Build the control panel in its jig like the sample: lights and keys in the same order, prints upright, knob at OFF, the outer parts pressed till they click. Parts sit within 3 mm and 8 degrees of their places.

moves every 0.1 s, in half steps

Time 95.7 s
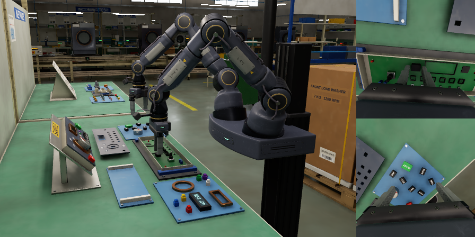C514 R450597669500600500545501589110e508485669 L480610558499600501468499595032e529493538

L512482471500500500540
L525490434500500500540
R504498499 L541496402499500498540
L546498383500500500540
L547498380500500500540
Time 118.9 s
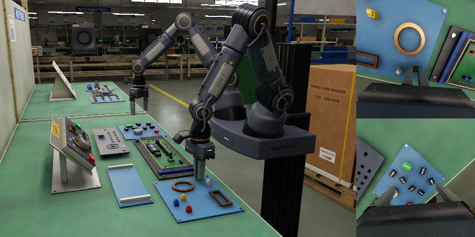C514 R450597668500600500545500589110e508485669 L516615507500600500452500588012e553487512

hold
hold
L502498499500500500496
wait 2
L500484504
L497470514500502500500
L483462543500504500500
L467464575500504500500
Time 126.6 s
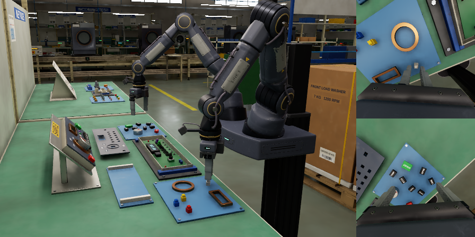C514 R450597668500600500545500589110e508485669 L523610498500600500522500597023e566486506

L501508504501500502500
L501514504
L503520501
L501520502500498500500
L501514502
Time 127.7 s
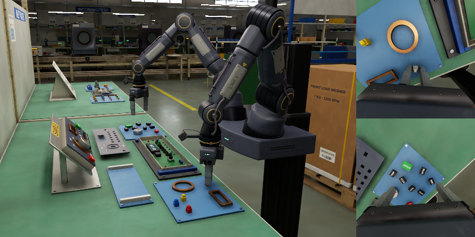C514 R450597668500600500545500589110e508485669 L523615499500600500521500598014e562488504

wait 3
L501500502500500500496
hold
hold
L502500499
L502496499
L500484504
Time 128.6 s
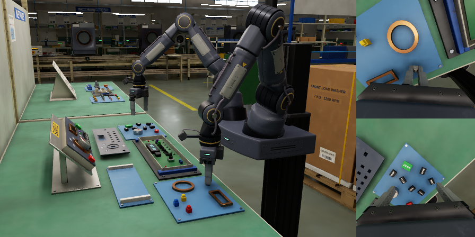C514 R450597668500600500545500589110e508485669 L523615499500600500521500598012e562488504

L495470515500498500500
L480462547500492500500
L462462578500486500500
L451476603500482500500e465490536
L445492616500478500500
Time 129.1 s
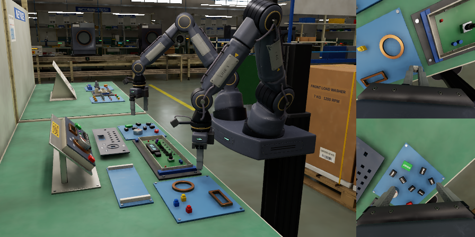C514 R450597668500600500545500589110e508485669 L515607514500600500512500599012e560484512

L444500619500478500500
L441500622501478502500
L443498622501476502500
L444498619502476499500
L443500622502476499500
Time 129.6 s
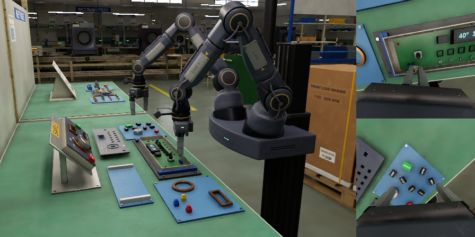C514 R450597668500600500545500589110e508485669 L499607547500600499490501600012e542485529

L442500620501478502500
L444498615501478502500
L448500609501480502500
L456508590501484502500
L467514569500486500500
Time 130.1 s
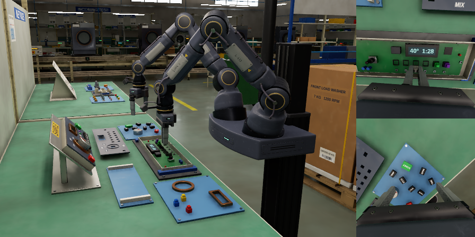C514 R450597669500600500545501589110e508485669 L484607577500600499472501596012e529491549

L482514537
L494510513
hold
hold
hold
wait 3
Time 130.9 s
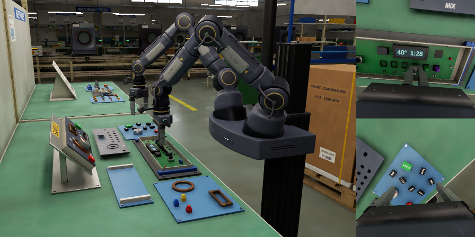C514 R450597669500600500545501589110e508485669 L481610583500600499468501595012e526494554

L503500497503498501500
L502502495
L503508497
L502512499
L502510499
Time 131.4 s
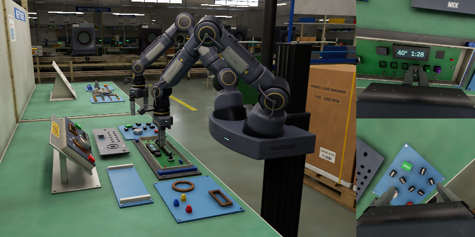C514 R450597669500600500545501589110e508485669 L482612582500600500468500595012e526495553

L502508499
hold
hold
L504502499500500500510
L504502499500500500507
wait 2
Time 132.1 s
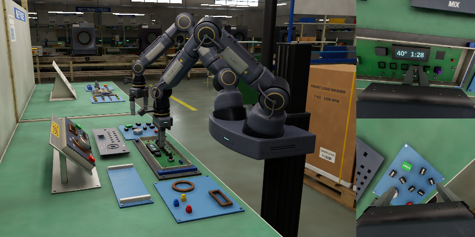C514 R450597669500600500545501589110e508485669 L482612582500600500467500595016e525495553

hold
hold
L502490499
L502474499
L503460490
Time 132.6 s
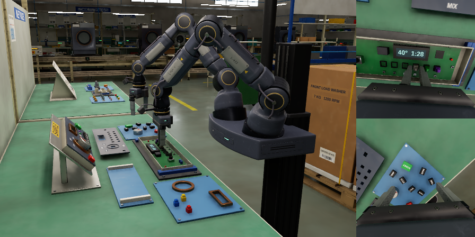C514 R450597669500600500545501589110e508485669 L482609582500600500468500595019e526494553

L507454474
L513462441500498500504
L520478404500496500500
L525494378500494500500e532486423
L527500369500494500500
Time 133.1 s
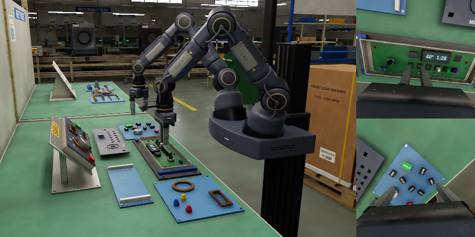C514 R450597668500600500545501589110e508485669 L486603560500600501464499593023e535488540

L527500367500494500500
L529498366500494500500
L528498370498494501500
L527498369497494499500
L527500367499494498500
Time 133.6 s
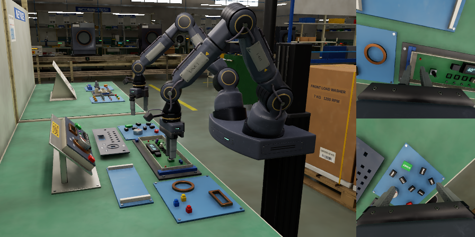C514 R450597668500600500545501589110e508485669 L493603524500600500459500591023e545486522

L526500369500494500500
L529500366
L527498367498496501500
L527498367498494501500
L527498369500494500500
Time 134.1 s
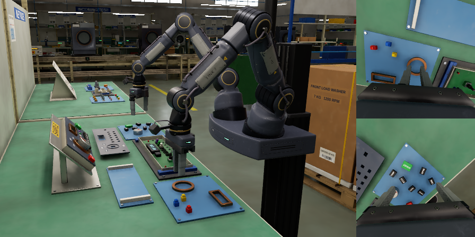C514 R450597668500600500545501589110e508485669 L499603491500600500455500590023e553490508

L528502370500494500500
L525506374498494501500
L522514388497494499500
L519526413
L514530443500498500500
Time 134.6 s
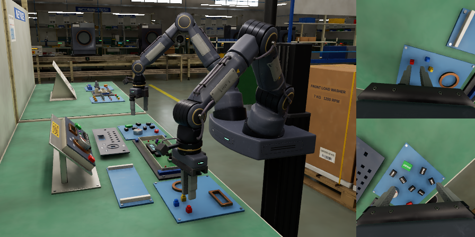C514 R450597668500600500545500589110e508485669 L506608458501600500451500587023e555500496

L507522474
L502508493
hold
hold
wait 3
L501498504
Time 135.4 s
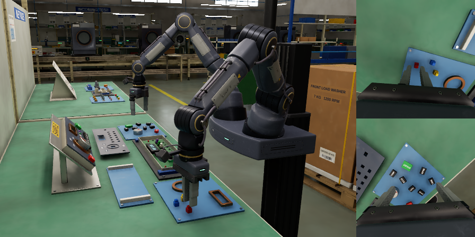C514 R450597668500600500545500589110e508485669 L506610456500600500451500587023e555503494

hold
hold
hold
L501506502498504501500
L499512503498508501500
L499520503500508500500
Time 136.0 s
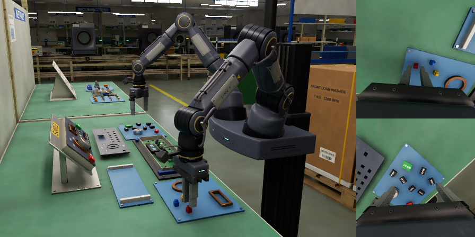C514 R450597668500600500545500589110e508485669 L506611456500600499453501588023e554503494

L500522500
L502518499
L503508501
L501502502
hold
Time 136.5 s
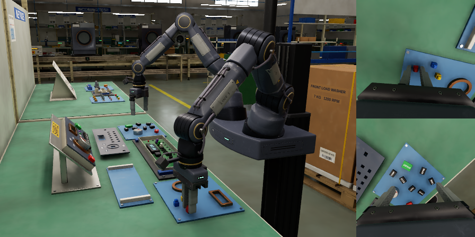C514 R450597668500600500545500589110e508485669 L506615456500600500455500589023e553506493

hold
L503498501500502500486
hold
hold
hold
hold
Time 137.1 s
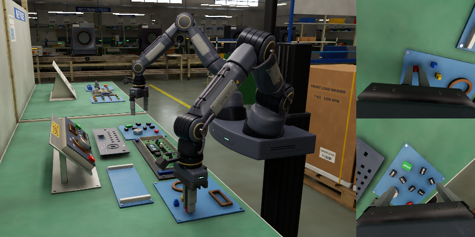C514 R450597668500600500545500589110e508485669 L506615456500600500456500590012e553506493

hold
hold
L500498500500500500496
hold
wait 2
L500482506
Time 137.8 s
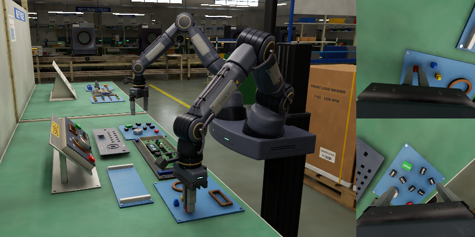C514 R450597668500600500545500589110e508485669 L505615456500600500456500590012e553506493

L498462518
L494444550e517456526
L488438584500502500500
L481452611500504500500
L478476625500504500500
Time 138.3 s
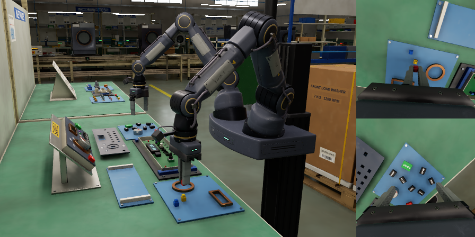C514 R450597668500600500545500589110e508485669 L502602476500600499457501590012e556494501

L479492631500504500500
L477496632502504499500
L478498629502506499500
L479500631
L477500627501504502500
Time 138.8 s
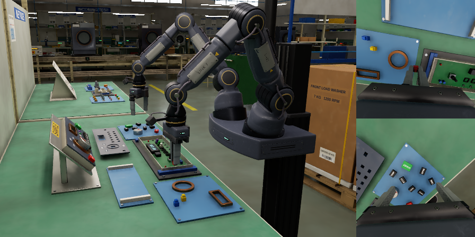C514 R450597668500600500545500589110e508485669 L495602512500600499461501592012e551487514

L478498629501504502500
L478498634500504500500
L479498631502506499500
L478500629502506499500
L479500631
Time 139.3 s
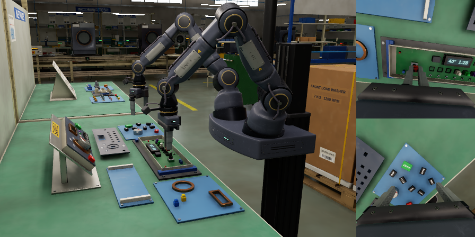C514 R450597668500600500545500589110e508485669 L489602548500600499465501594012e541486530

L479506627500504500500e459514559
L479516620
L483530597503504501500
L488538574
L496530538
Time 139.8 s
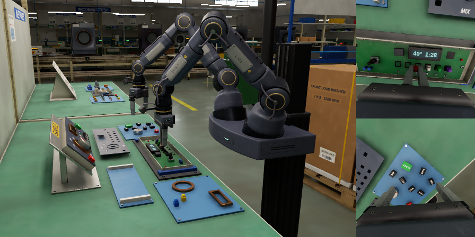C514 R450597669500600500545501589110e508485669 L484609574501600500468500595012e530491546

L500518517
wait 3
R502498499
hold
L503500497
L502500495
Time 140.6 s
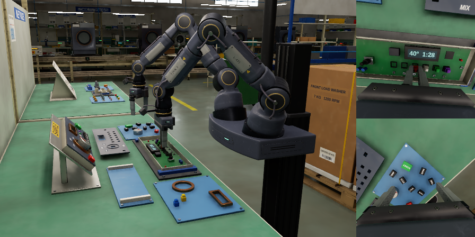C514 R450597669500600500545501589110e508485669 L484610575500600500468500595012e528493548

hold
hold
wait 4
L503500501500502500500
L504502500
L504508499
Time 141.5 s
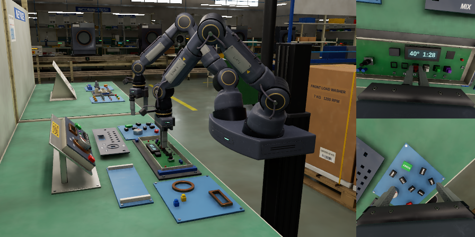C514 R450597669500600500545501589110e508485669 L484611575500600500469500595012e528493548

L502512499
L502510499
L502506499
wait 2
L502502499500500500510
L502502499500500500507
hold
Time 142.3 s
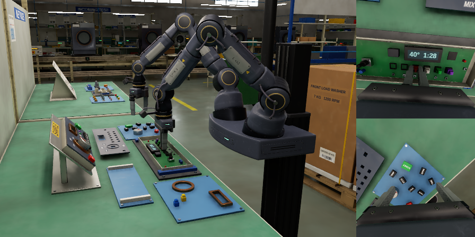C514 R450597669500600500545501589110e508485669 L484613575500600500468500595012e527494548

hold
hold
hold
L504492499
L504478499
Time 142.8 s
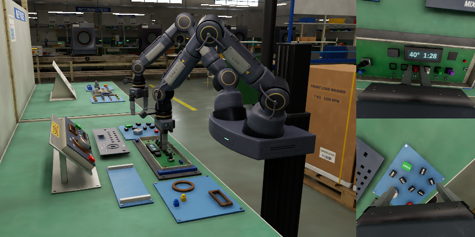C514 R450597669500600500545501589110e508485669 L484613575500600500468500595019e527494548

L503462492
L505452481
L511460452500500500504
L516476416
L521492390
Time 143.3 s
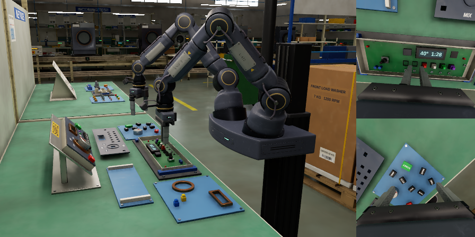C514 R450597669500600499545501589110e508485669 L486603565500600500469500595023e534488540

L522498377
L524500376
L525498374
L524498376
L523500375
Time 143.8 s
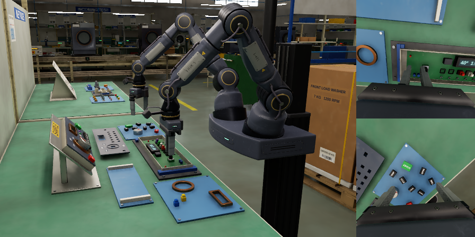C514 R450597668500600500545501589110e508485669 L492603532500600500469500595023e544487523

L523500373
L523498373
L524498376
L523498375
L524502376
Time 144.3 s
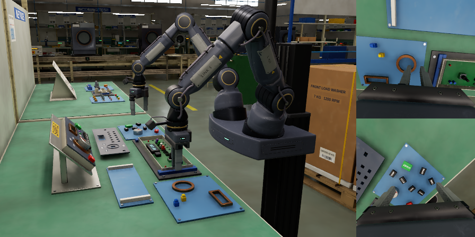C514 R450597668500600500545501589110e508485669 L498603497500600500469500595023e553490509

L524508381
L520518399e510532455
L515528425498502501500
L509528453
L505518479
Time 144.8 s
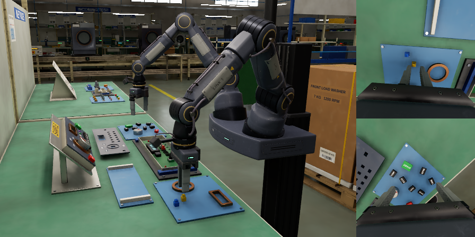C514 R450597668500600500545500589110e508485669 L502609473500600500470500595023e555498499

L502508495
L502500499
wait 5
L501498502
hold
L501500502
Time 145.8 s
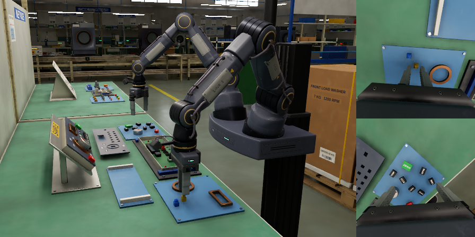C514 R450597668500600500545500589110e508485669 L502610472500600500469500595023e554498498

L501500502
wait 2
L501504502
L501512502500502500500
L501518502500504500500
L502520499
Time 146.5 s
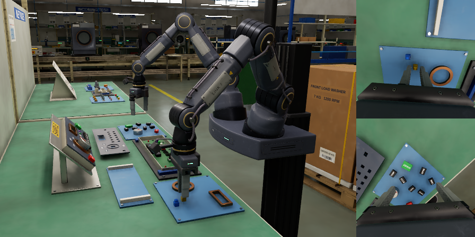C514 R450597668500600500545500589110e508485669 L502612472500600500471500596023e553500498

L502516499
L502508499
L503502501
hold
L503498501500500500486
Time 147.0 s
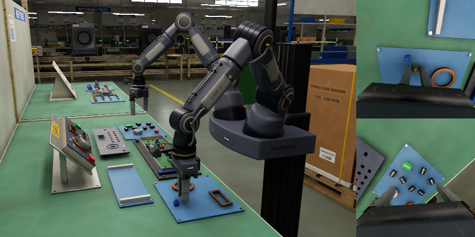C514 R450597668500600500545500589110e508485669 L502615472500600500471500596023e552501497

hold
hold
hold
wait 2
L500500500500500500496
hold
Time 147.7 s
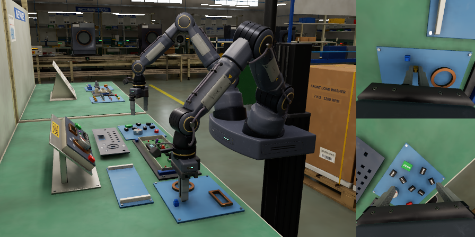C514 R450597668500600500545500589110e508485669 L502615472500600500471500596012e552501497

hold
hold
L502484506
L500468515
L495448541
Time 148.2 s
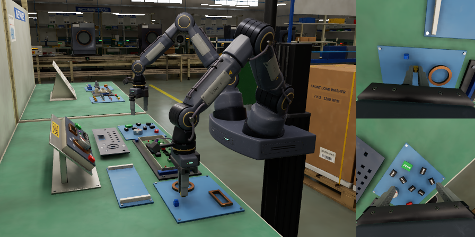C514 R450597668500600500545500589110e508485669 L502610475500600500471500596012e553499498

L490438573
L485450598500498500500
L481470615
L481488621
L482496623
